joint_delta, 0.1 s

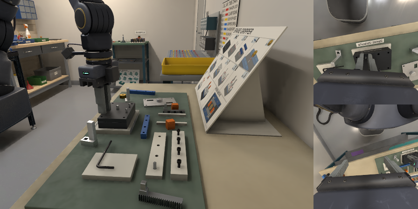R joints -48 -4 -9 113 -16 84 43, 273 -121 320, 0 0 -100, 0 100 0, 110. L joints -1 30 -6 117 -31 35 20, 398 231 64, 0 0 -100, 3 100 0, 13. Torso joints 536. Base. Camera 693 -208 266, -29 89 -36, 95 31 -1

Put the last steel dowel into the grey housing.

L498486505496507518494500 B500500500
